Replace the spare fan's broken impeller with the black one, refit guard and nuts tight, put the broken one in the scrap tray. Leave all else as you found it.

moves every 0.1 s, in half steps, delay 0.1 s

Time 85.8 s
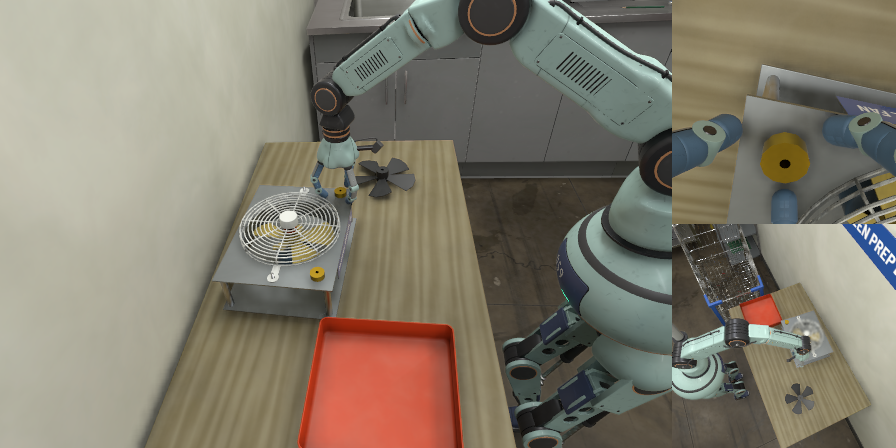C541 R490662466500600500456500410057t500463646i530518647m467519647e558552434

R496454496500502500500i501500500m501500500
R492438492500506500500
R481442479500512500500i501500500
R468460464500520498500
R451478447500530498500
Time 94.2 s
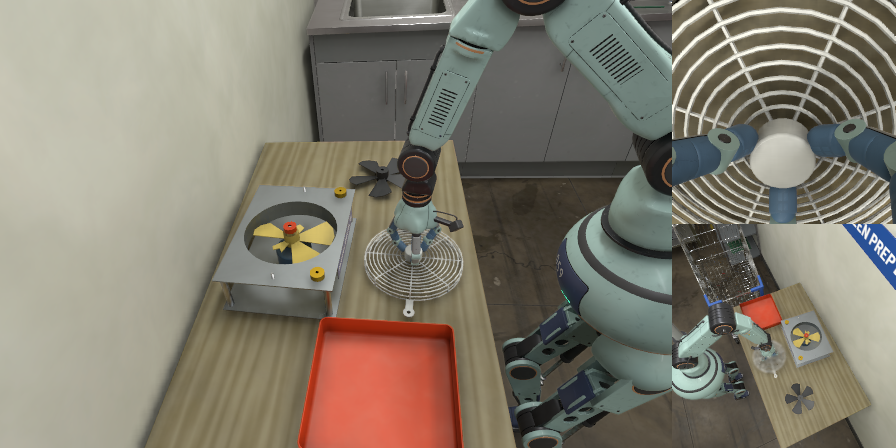C541 R530680431500600500410500456034t500474644i521512643m479511643e565538420

R494428500500550500500t500488503i512508503m488508503
R486418499500562500500t500497501i504503501m495503501
R468420502500570500500t500501500i499500500m500499500
R448428503500576500500
R428444504498576498500m502499500
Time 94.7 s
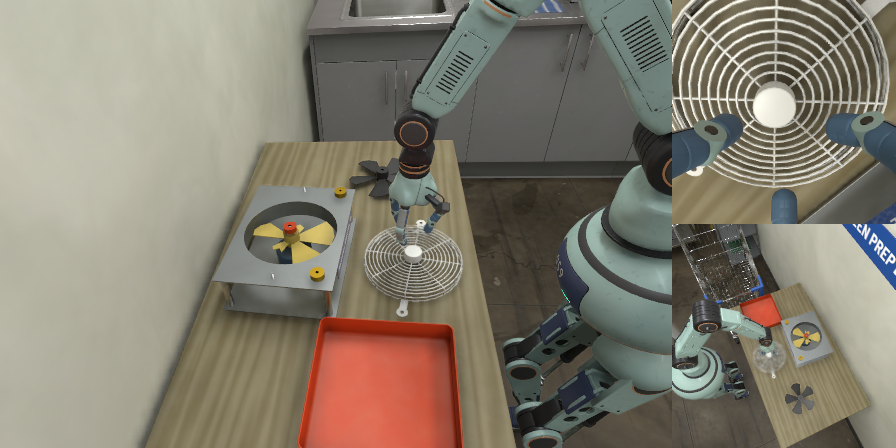C541 R526661431499600500400499504058t500463647i532519647m468519647e576528416

R410462505498574498500t500501500
R398482507500570500500
R394494507500562502500
R391498509500558502500
R391500509500558500500
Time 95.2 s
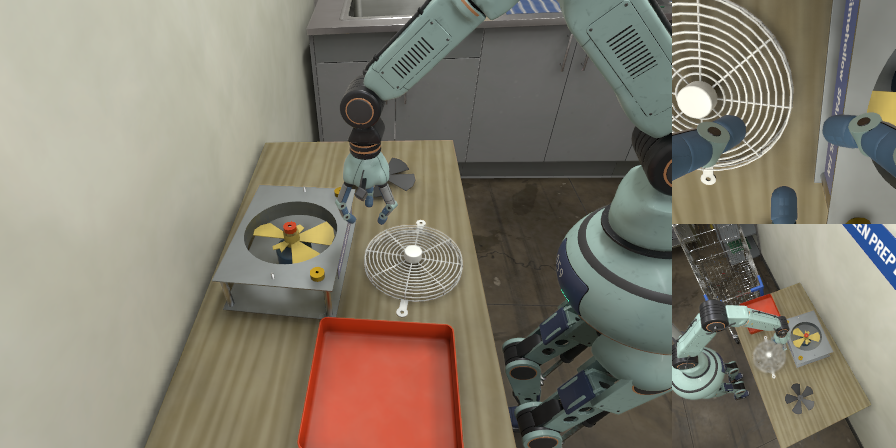C541 R499652433500600500427500569054t500465647i531518647m470518647e565537417

R390502506500560500500
R392502507500558502500
R398500507502554502500
R410500507502546502500
R432500507500536502500
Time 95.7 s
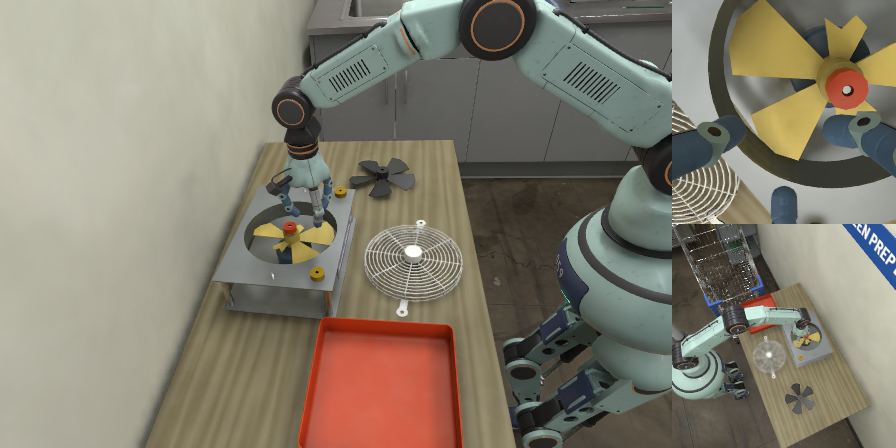C541 R471652435501600500473500596054t500465647i531518647m470518647e549560419

R454500504500524502500
R474498501500512504500
hold
hold
R500500502500500500500
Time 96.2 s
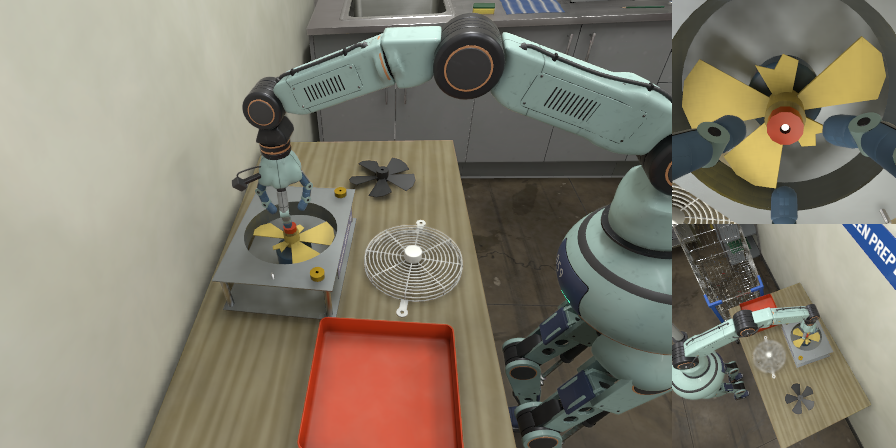C541 R462652436500600500488500599054t500465647i531518647m470518647e545567420

hold
hold
R500502500500514500500t500512500i489493500m511494500
R500504500500530500500
R500506500500542500500t500513500i488493500m511493500
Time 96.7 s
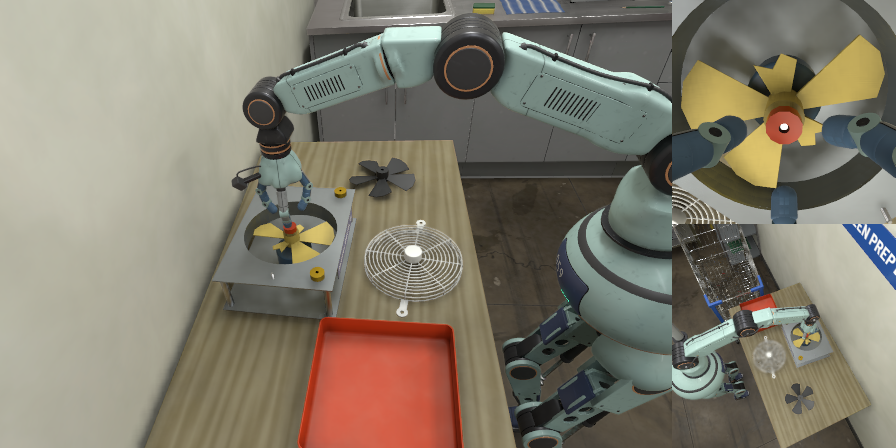C541 R462652436500600500492500600049t500468647i528517647m472517647e545567420

R500506500500550500500t500505499i494497498m506496498
R500508500500558500500t500516493i480489489m520488489
R500508500500562500500t500506498i492495497m508496497
R500508500500566500500t500515493i481489489m519489489
R500510500500570500500t500498502i502501503m498501503
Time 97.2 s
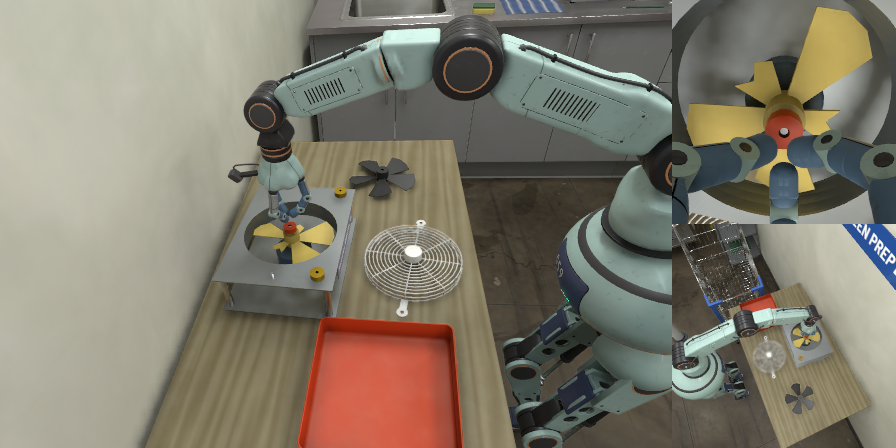C541 R462654436500600500540500592004t500488643i508505641m492505641e545568420

R500510500500572500500t500509496i489494494m511494494
R500510500500572500500t500493504i508506505m492506505
R500508500500570500500
R500508500500566500500
R500508502500560500500
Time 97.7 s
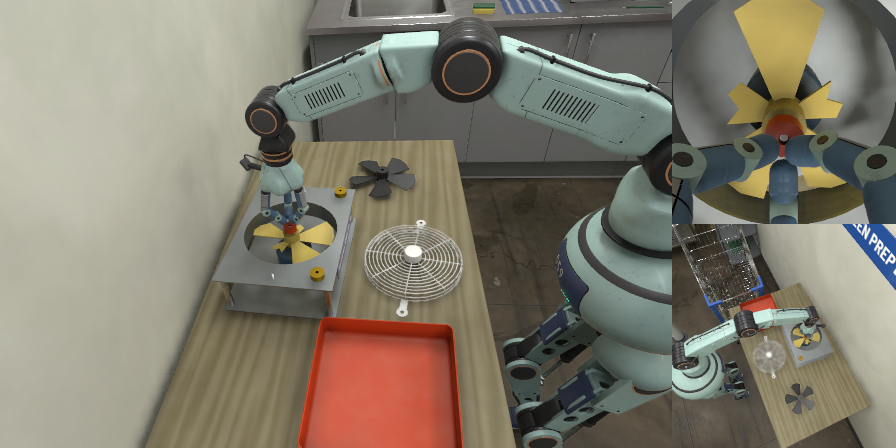C541 R462656436500600500588500547010t500486645i511506645m489506645e544569420

R500508502500554498500i502501501m498501501
R500506500500546498500
R500506500500536500500
R500514500500518500500
R500524500500500500500
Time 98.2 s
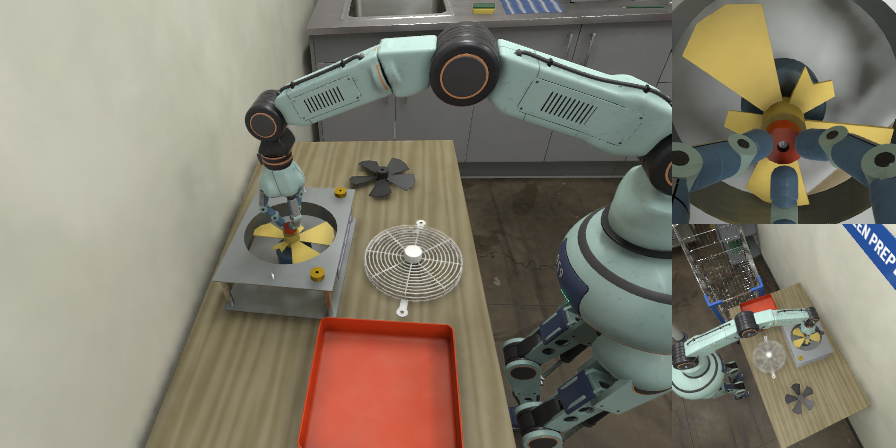C541 R462659436500600500600500501018t500483646i514509646m485509646e544570420

R500520500500472500500
R500518500500444500500
R498516502502416500500
R500516502502398500500m499500502
R500516500500388500500i499499499m499500501
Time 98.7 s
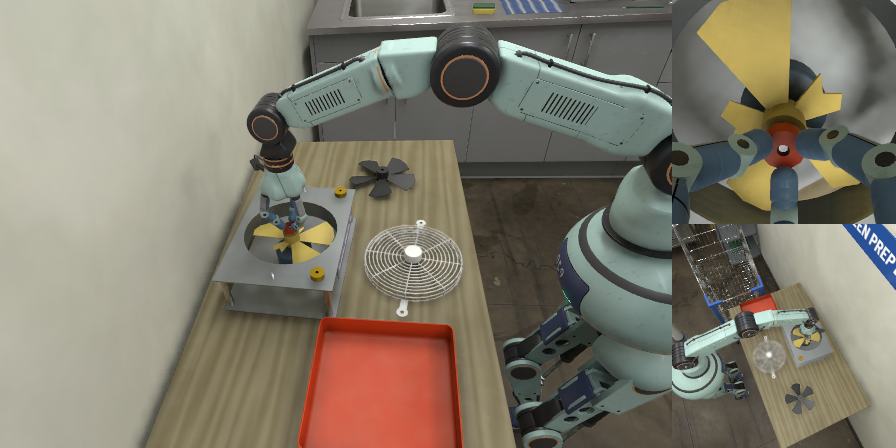C541 R462660436500600500593500536018t500483646i515509646m485509645e544571420

R498516500500386500500t500505498i494496497m504498499
R498514500500388500500i493496497m505498498
R500514500502386500500t500505498i493496497m506497498
R500512500502386500500t500504498i492496496m507497497
R500510500500386498500t500505498i491495496m508496497
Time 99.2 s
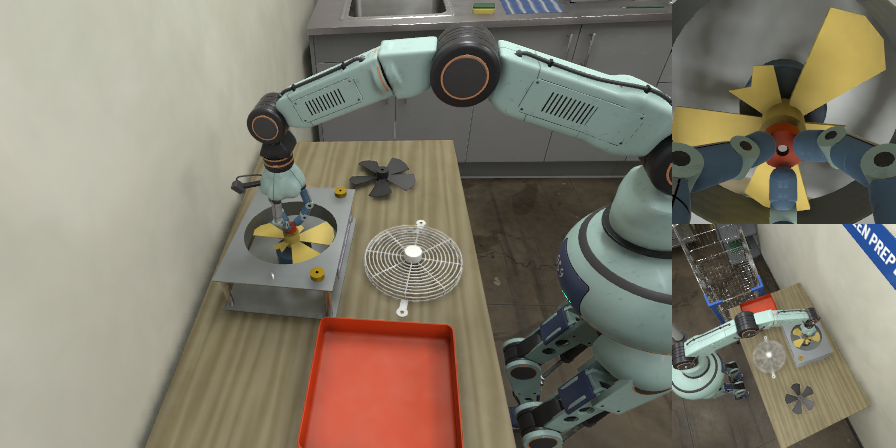C541 R462660436499600500517500599015t500485645i513508645m485508645e544570420

R500510500500386498500t500506497i490495495m509495496
R500510500500386500500t500507497i489494494m510495495
R500510500500388500500t500508497i488493494m511494495
R500510500500388498500t500509496i487493493m512494494
R502510500500388498500i486492492m513493493
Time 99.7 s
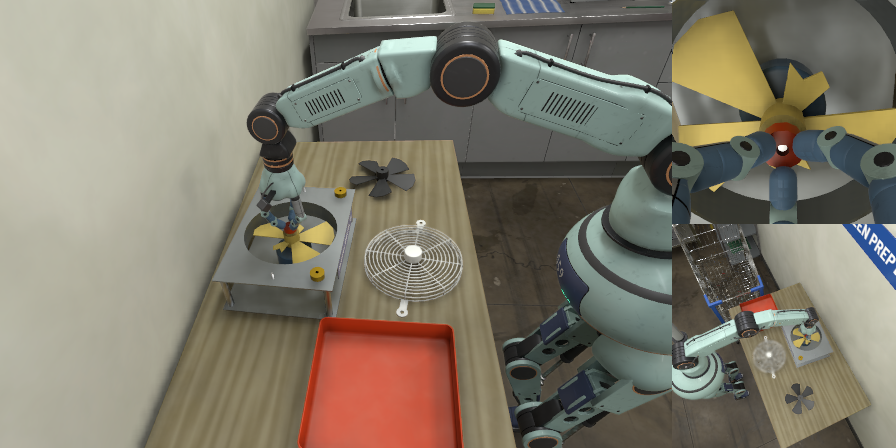C541 R462660436499600500423499564015t500485645i513508645m485508645e544570420

R502510502500388500500t500510495i485492491m514492492
R502510502500388500500
R502510502502386498500i486492492m513493493
R500510502502386498500
R500510502500386498500
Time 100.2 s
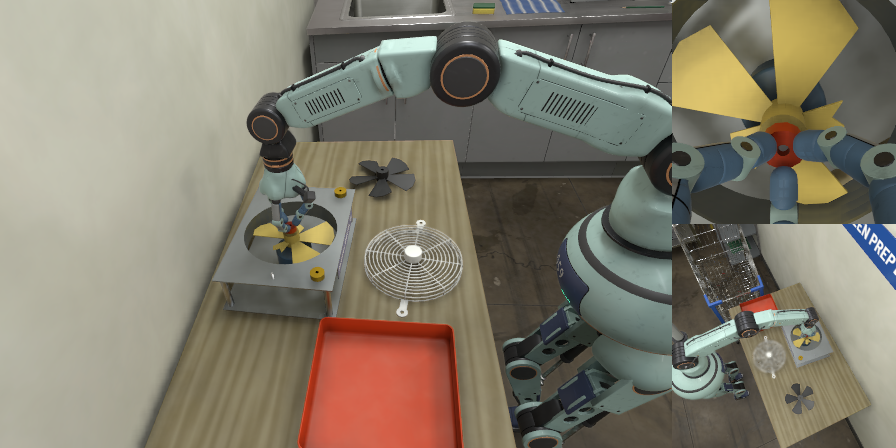C541 R462660436500600500410500457015t500486645i513508645m486508645e544571420

R502510502500388500500
R502510502500388500500
R500510502502386500500
R500510502502388500500
R500510502502388498500
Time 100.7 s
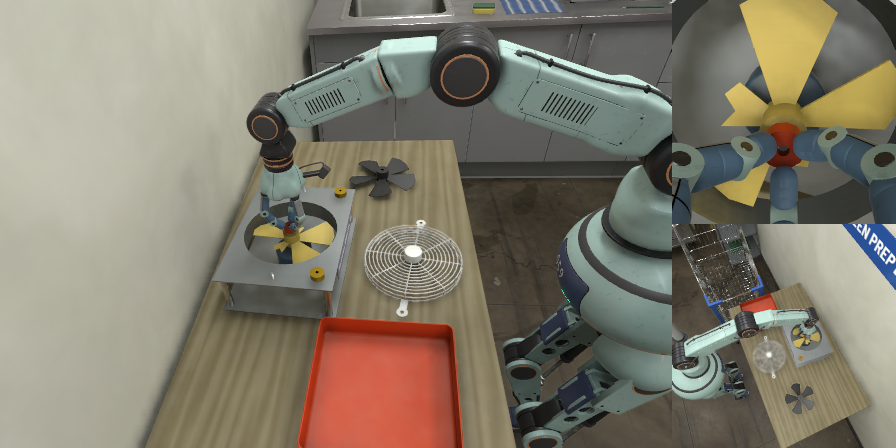C541 R462660436499600500481500402015t500486645i513508645m486508645e544570420

R500510502500388498500
R500510502500386500500
R500510502500390500500
R500510502502404500500
R498508502502426500500
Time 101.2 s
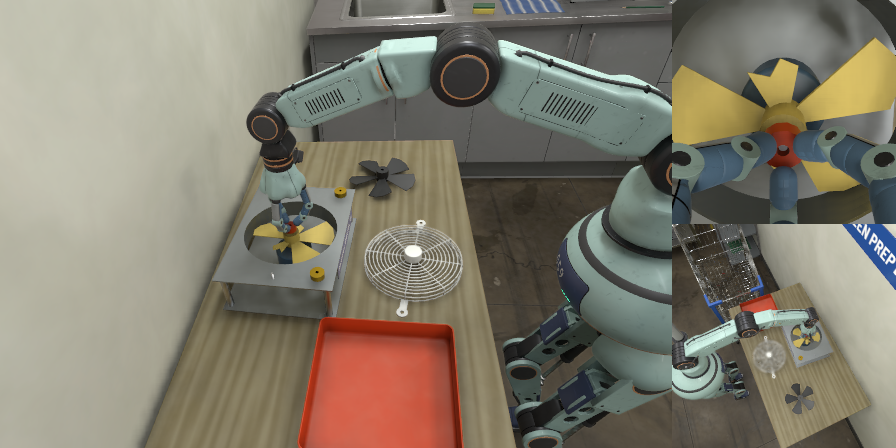C541 R462659436500600500575500434015t500486645i513508645m485508645e544571420

R500500502500458500500
R500492502500484500500
R498490502t500508497i488493494m511494495
Rt500508496i487493493m512493494
R500492500i488493493
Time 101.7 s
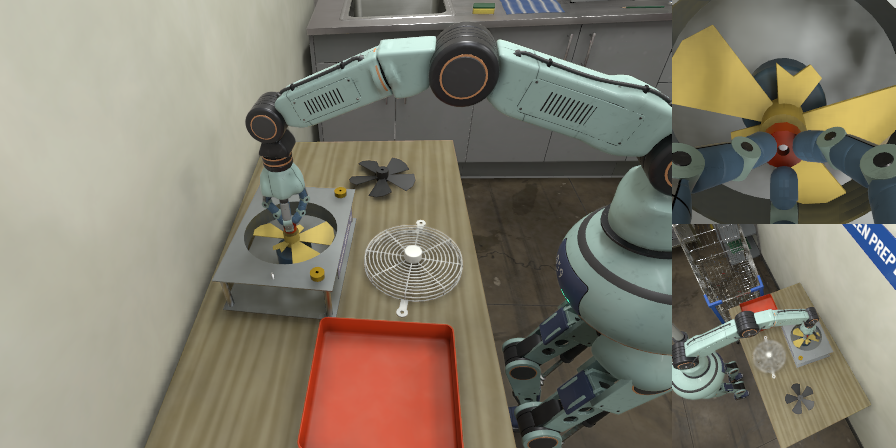C541 R462659436500600500593500463015t500486645i513508646m486509646e544570420

Rt500492504i507504504m495503503
R500502500500504500500t500492504i507504504m493504504
R500500500500528500500t500498502i501501502m499501502
R500498500500556500500t500499501i502501502m499501502
R500496500500584500500i502501501m499501501
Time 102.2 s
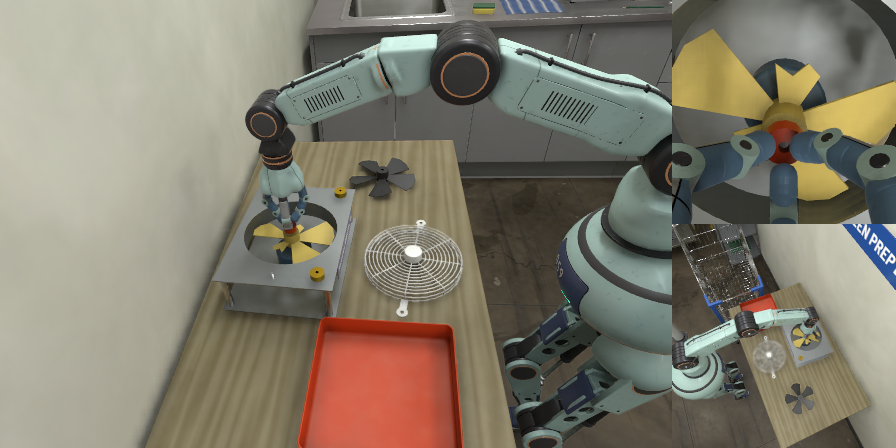C541 R462658436500600500589500455012t500485646i511506646m488507646e544570420

R500496500500602500500
R500498500500610500500
R500500500500610500500
R500502500500608500500
R500500500500610500500
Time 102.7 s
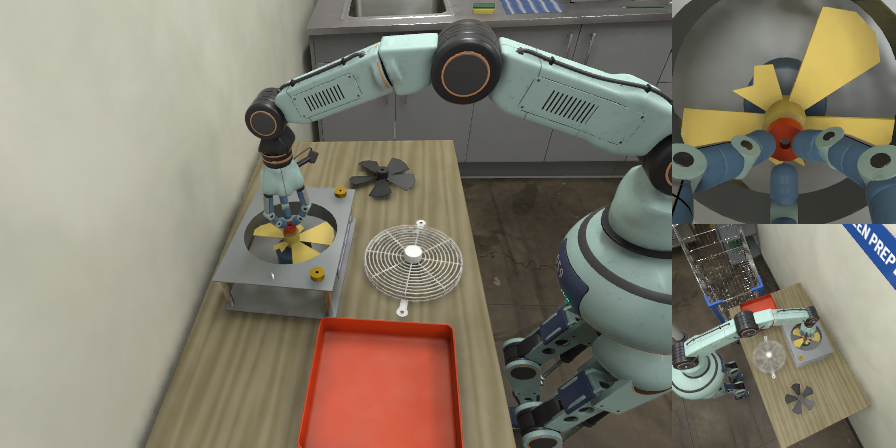C541 R462657437500600501519501402014t500485647i513507647m487508647e544569420

R500500500498612500500
R500500500498612500500
R500502500500612500500
R500500500500610500500
R500500500500610500500
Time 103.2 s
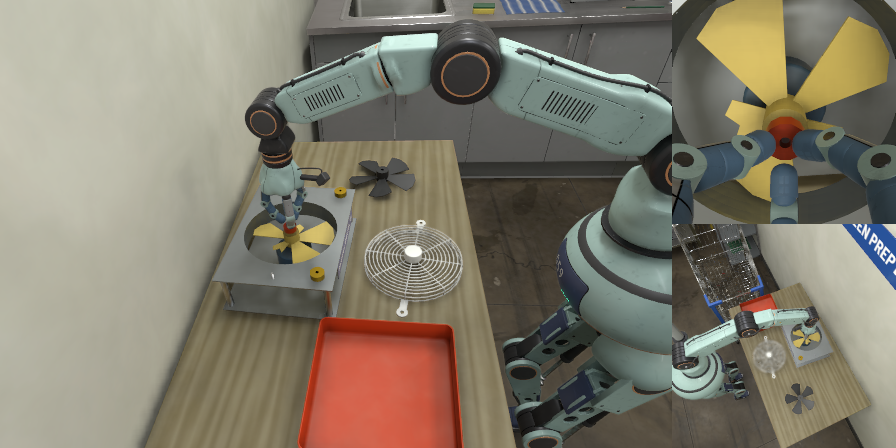C541 R462657437500600500425500434014t500485647i513507647m487508647e544569420

R500500500500610500500
R500500500500610500500
R500500500500610500500
R500500500500610500500
R500500500500610500500
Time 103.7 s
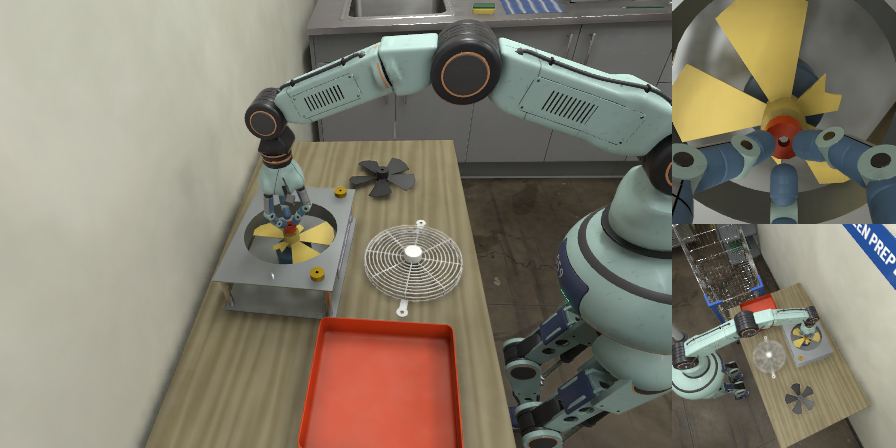C541 R462657437500600501409500541014t500485647i513507647m487508647e544570420

R500500500500610500500
R502502500500612500500
R502500500500612500500
R500500500500610502500
R500500500500612502500
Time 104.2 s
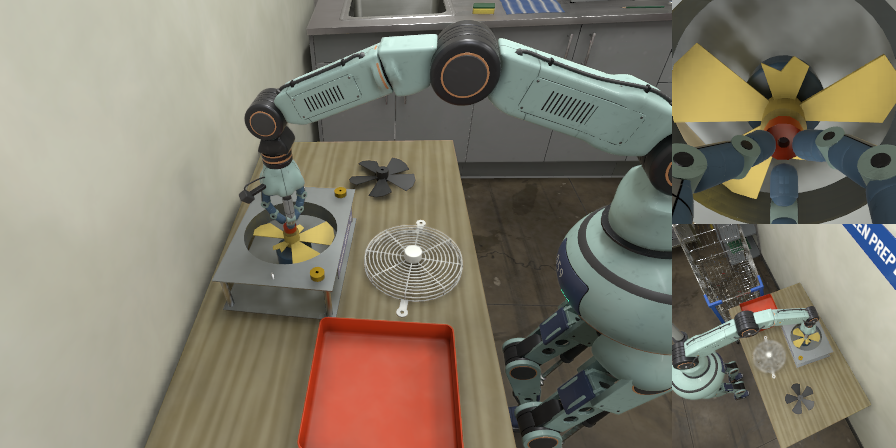C541 R462657437500600501490500599014t500485647i513507647m487508647e544569420

R500500500500610500500
R500500500500610500500
R500500500500610500500
R500500500500610500500
R500504500500606500500
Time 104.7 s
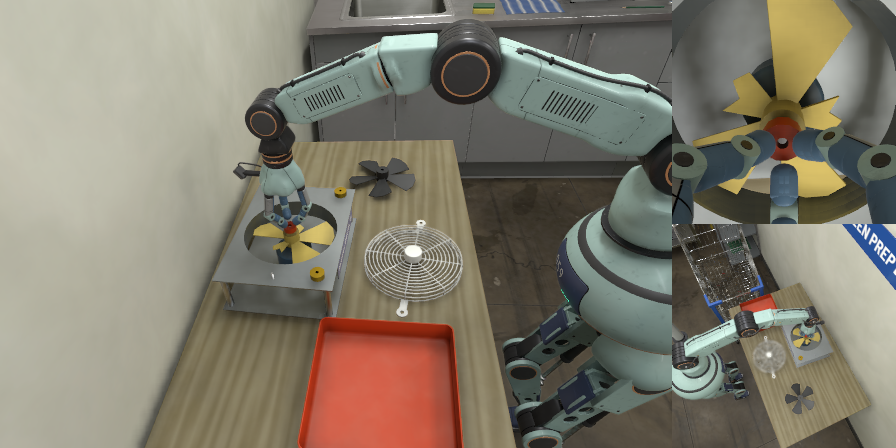C541 R462657436500600500574500567014t500485647i513507647m487508647e544569420

R500504500500592500500
R500504500500572500500
R500510500500542500500
R500514500500510500500
R500510500500472500500
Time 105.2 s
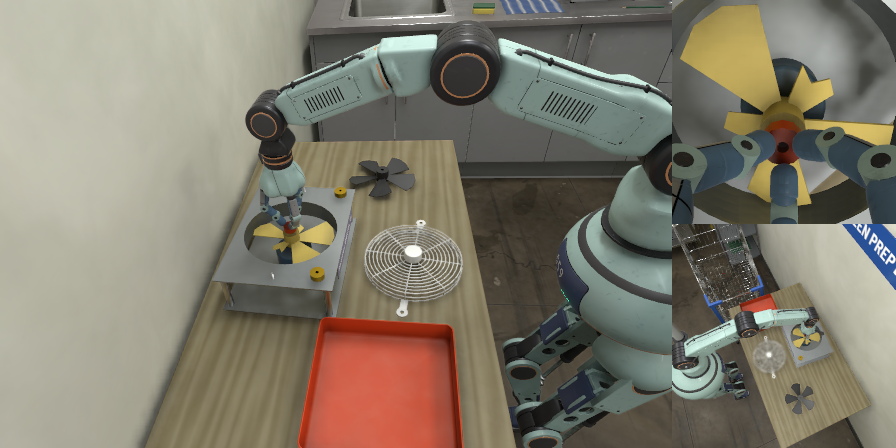C541 R462659436500600500600500499014t500485647i513507646m487508646e544570420

R498510500500442500500
R498510500500416500500
R500510500500398500500
R500510500500388500500
R500510500500388500500m500501501
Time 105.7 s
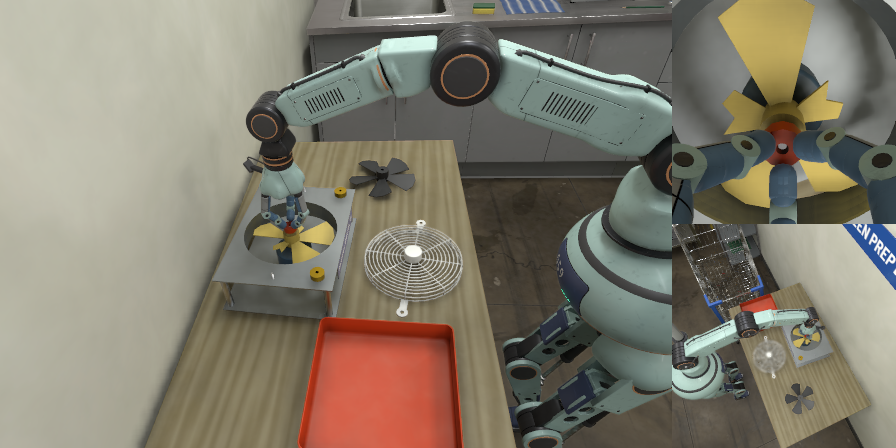C541 R462659437500600500584500554014t500485647i513508646m487507646e544570420

R500510500500386500500i501500501
R500510500500388500500
R500510498500386498500m500502502
R500510498500386498500m500503502
R500510498500386498500
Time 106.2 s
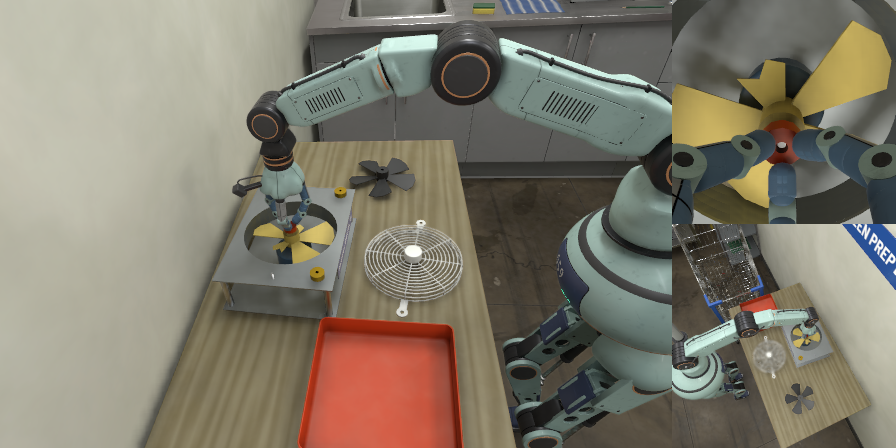C541 R462659437499600501496499600014t500485647i513507646m487506646e544570420

R500510500498388498500i500500501
R500510500498386498500
R500510500500388500500i500500501m499504501
R502510500500388500500m498504501
R502510500500388498500
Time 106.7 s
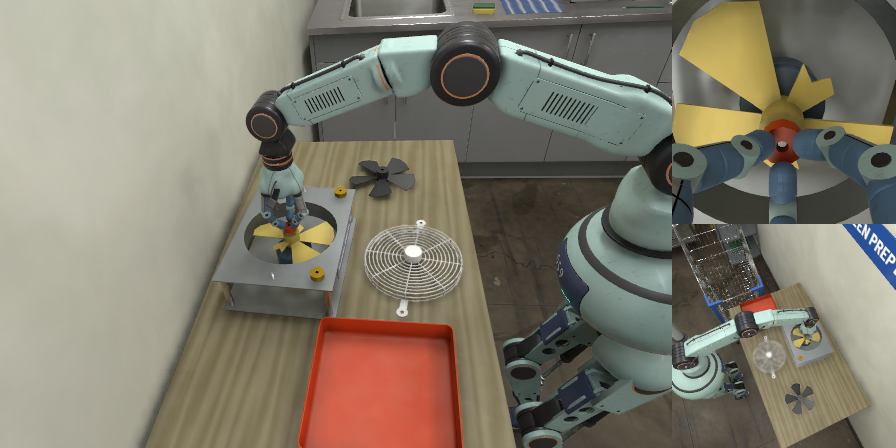C541 R462659436499600500412499547014t500485647i514507647m488506646e544570420

R502510500500386498500i500500501
R502510500500388498500
R502510502502386498500
R500510502502388498500i501499501m498503502
R500510502502388498500m499500501
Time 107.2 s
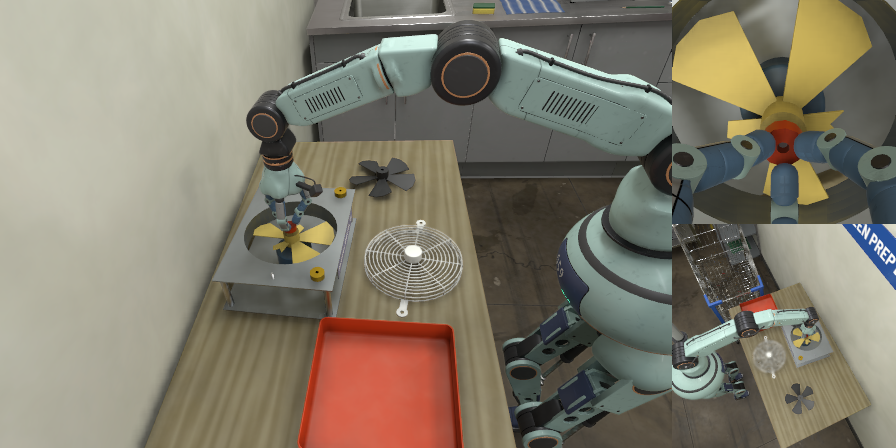C541 R462658436499600500415499447015t500485647i512509647m487509647e544570420

R502510502502386498500i502498501m501498499
R502510502500388500500i502498501
R500510504500386500500
R500510504502388500500i503497501
R500510502502388500500i503497501
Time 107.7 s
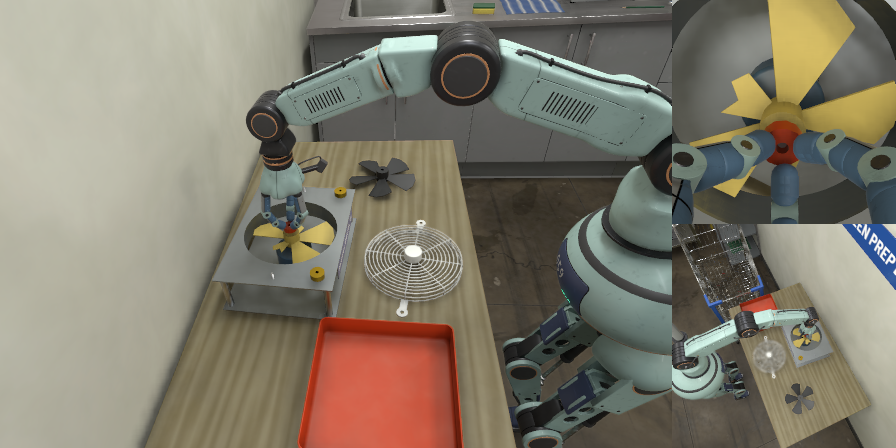C541 R462659436500600499502499400014t500485647i512509646m487508647e544570420

R498510502502388500500
R498510502502390500500i503498502m500499500
R498510502500404500500i504498502
R498510502500424500500
R498510502500456502500
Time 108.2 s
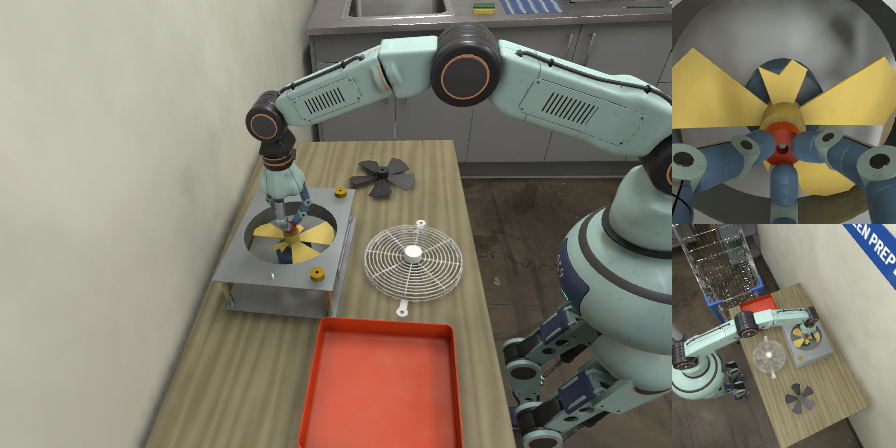C541 R462659436500600500584500446014t500485647i512507646m486508647e544571420

hold
Ri505498502m501499499
Ri505499502
R498508500i506499502
R498502500m502499499
R498494500500504500500
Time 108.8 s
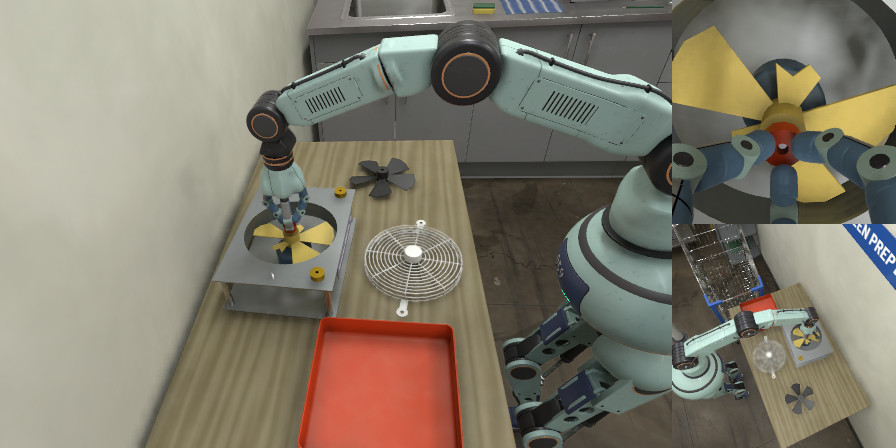C541 R462658436500600500593500463014t500485647i512507646m486508647e544570420

R500492500500526500500m501499500
R500494500500556500500i500501500
R500496500500584500500i497501499m499500500
R500498500500600500500
R500498500500608500500i497501499
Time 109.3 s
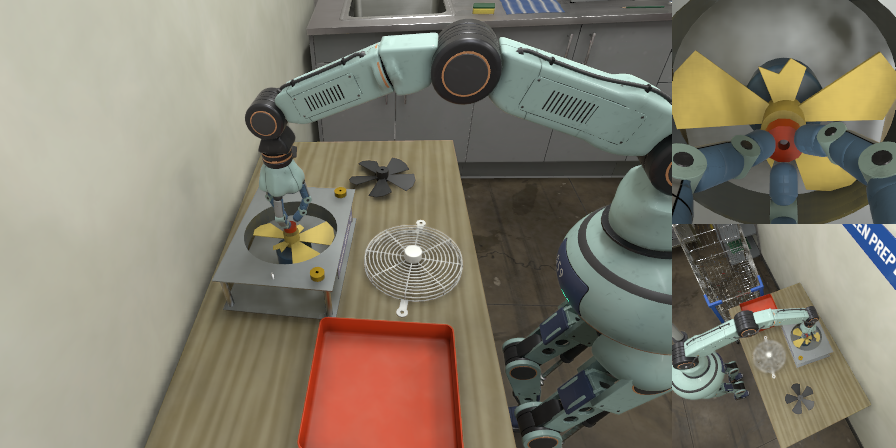C541 R462657436500600501572500430015t500485647i516507648m487507646e544569420

R500500498498610500500
R500500498498608500500
R500502500500610500500
R500500502500610500500
R500500500500610500500
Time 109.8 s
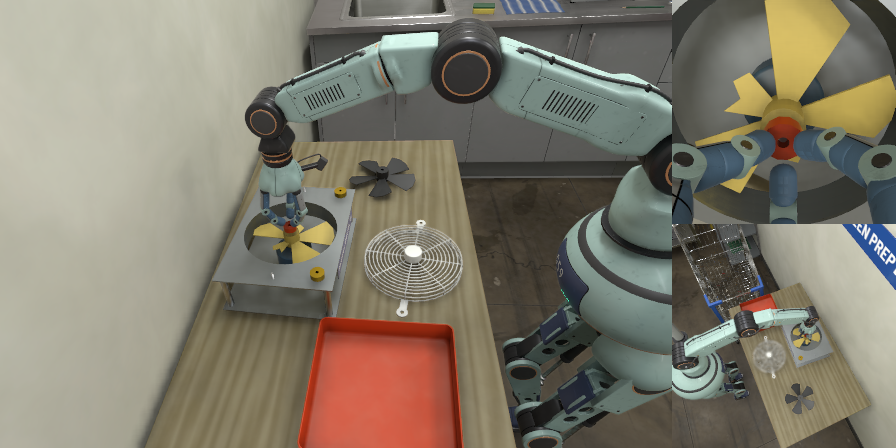C541 R462657436500600500467500405015t500485647i513508647m487507646e544569420

R500500500500610500500
R500502500500612500500
R500502500500610500500
R500500500498610500500
R500500500498610500500
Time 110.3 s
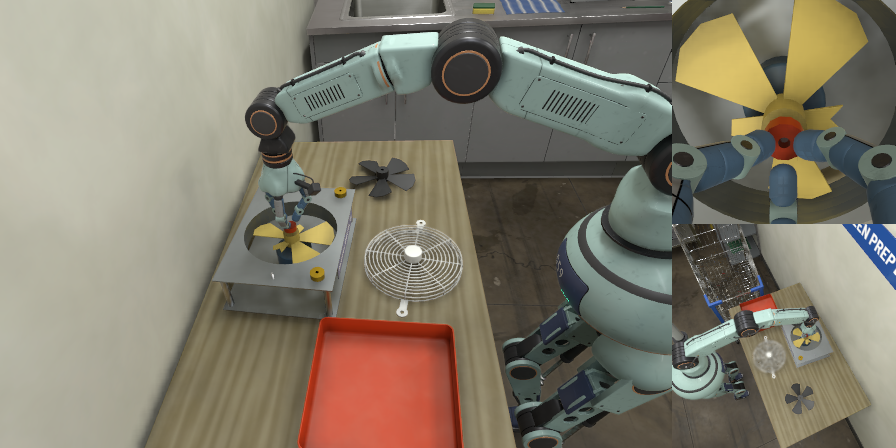C541 R462657436500600501405500470015t500485647i513508647m487507646e544569419

R500500500500612500500
R500500500500612500500
R500500500500608500500
R500500500500610500500
R500500500500610500500
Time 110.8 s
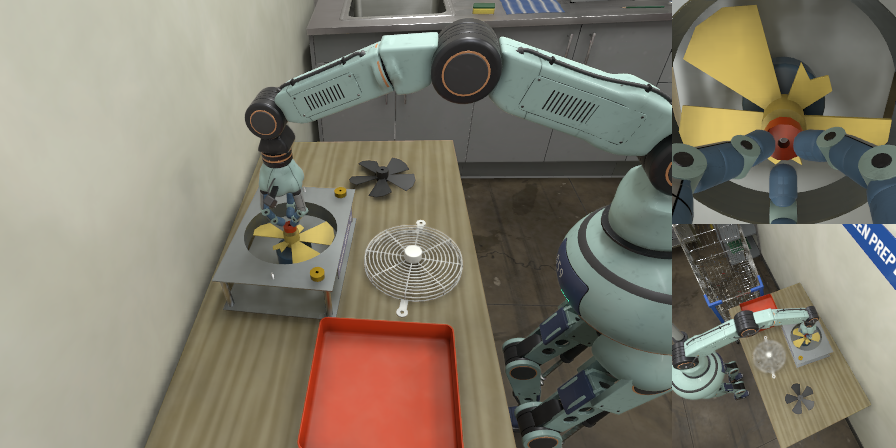C541 R462657436500600500433500574015t500485647i513508647m487507646e544569420

R500500500500610500500
R500500500500610500500
R500500500500612500500
R502500500500612500500
R502500500500610500500
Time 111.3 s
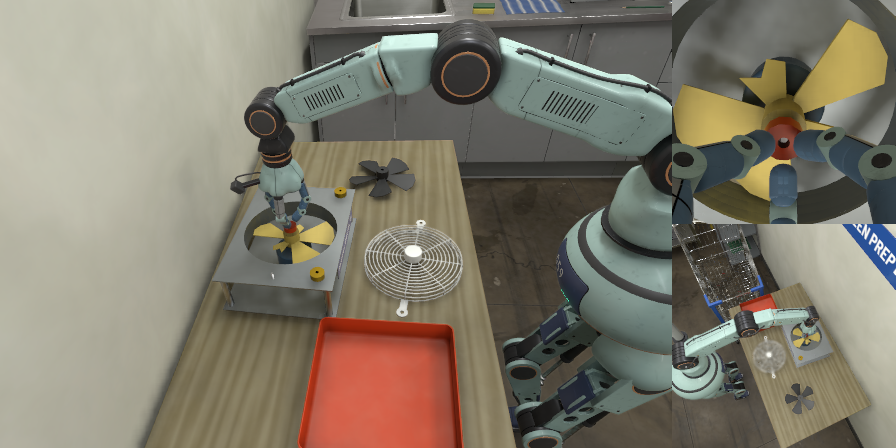C541 R462657436500600500520500598015t500485647i513508647m487507646e544569420

R500500500500610500500
R500502500500610500500
R500504500500608500500
R500504500500592500500
R500504500500572500500
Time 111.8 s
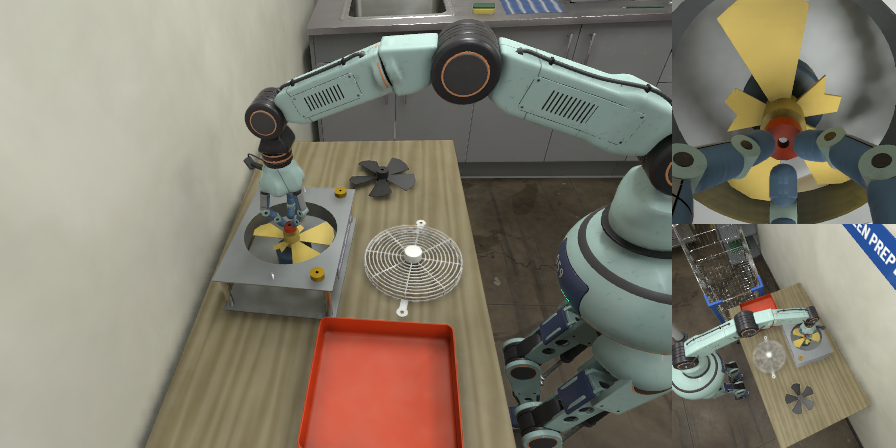C541 R462657436500600500597500524015t500485647i513508647m487507646e544569420

R500510500500542500500
R500514500500508500500
R500510500500472500500
R500508500502442500500m500501501
R498506502502416500500i500499500
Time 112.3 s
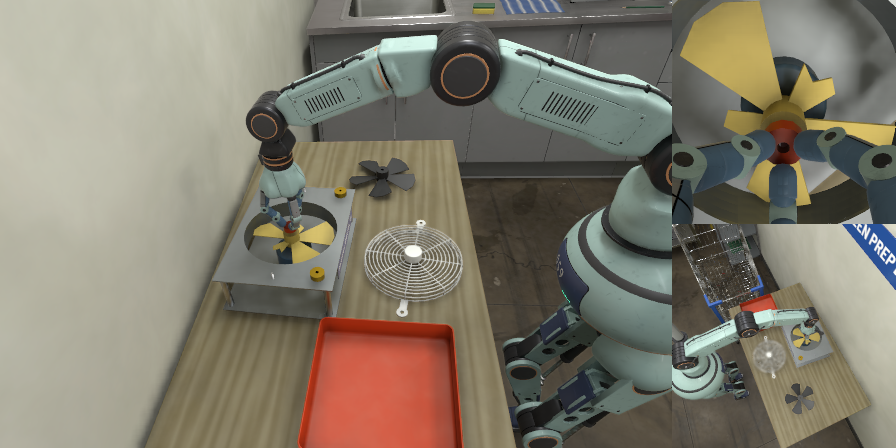C541 R462659436500600500600500507014t500485647i513508647m487507645e544570420

R498506502500396500500
R498508500500388500500m500502502
R500508500500386500500
R500508500500388500500
R498508500500388500500i499498499
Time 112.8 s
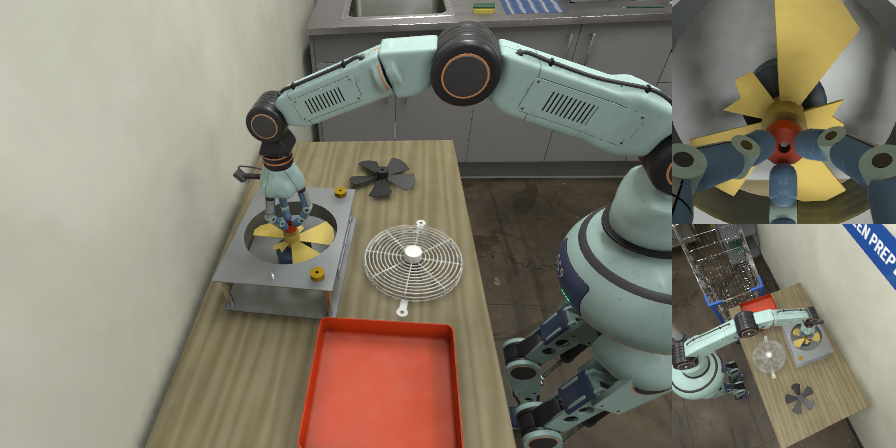C541 R462659436500600500555500584015t500485647i514508647m487507646e544570420

R498508500500388500500i498498499
R498508500500386500500
R498508500500386500500m499503502
R498508498498386500500
R498508498498388500500m498503503
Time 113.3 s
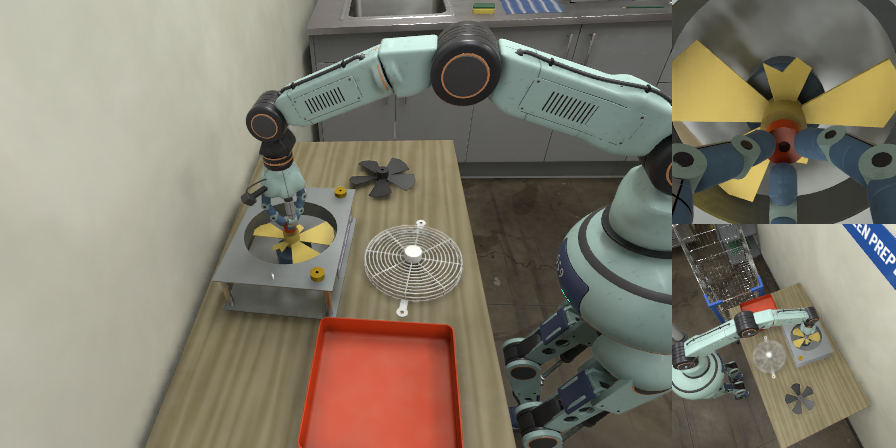C541 R462658437500600501456499590014t500485647i514508647m488507646e544570420

R500508498500388500500i497498499
R500508498500386500500
R500508498500386498500i497498498m498504502
R500510498498386498500
R500510498498388498500i497498498
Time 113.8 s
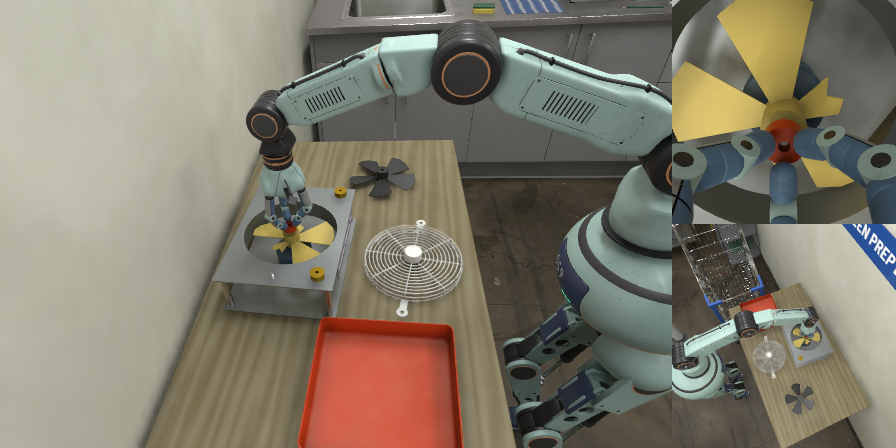C541 R462658436499600501400499507014t500485647i514508647m487507647e544570420

R502510500500388498500m498504502
R502510500500386498500i497499499
R502510500500388498500
R502510500500388498500i496498499m497503502
R502510500500386498500
